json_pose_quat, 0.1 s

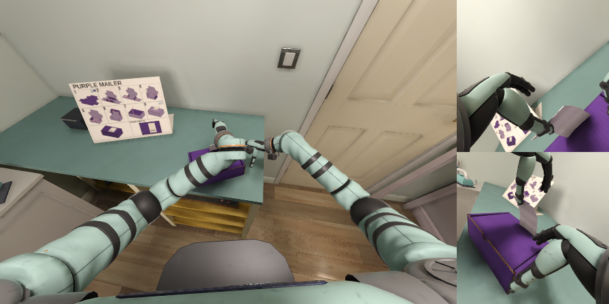R 480 -91 108, -16 47 -87, 79 59 18, 81, tips 13 -9 104, 18 88 105, 4 88 105. L 529 13 195, 46 23 -86, -85 -15 -50, 67, tips 12 1 104, 17 -78 105, 3 -78 105. Base. Head -3 49. Camera 89 -5 623, 63 -3 -77, -5 -100 0
{"right": {"position": [0.480, -0.091, 0.108], "rotation": [0.178, -0.415, -0.873, -0.187], "gripper": 0.081, "thumb": [0.013, -0.009, 0.104], "index": [0.018, 0.088, 0.105], "middle": [0.004, 0.088, 0.105]}, "left": {"position": [0.529, 0.013, 0.195], "rotation": [0.244, -0.749, 0.605, -0.113], "gripper": 0.067, "thumb": [0.012, 0.001, 0.104], "index": [0.017, -0.078, 0.105], "middle": [0.003, -0.078, 0.105]}, "base": [0.000, 0.000, 0.000], "head": [-0.051, 0.848]}

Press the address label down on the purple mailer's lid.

{"right": {"position": [0.479, -0.089, 0.104], "rotation": [0.177, -0.415, -0.873, -0.187], "thumb": [0.013, -0.008, 0.104]}, "left": {"position": [0.512, 0.009, 0.185], "rotation": [0.289, -0.738, 0.592, -0.146], "middle": [0.003, -0.079, 0.105]}}
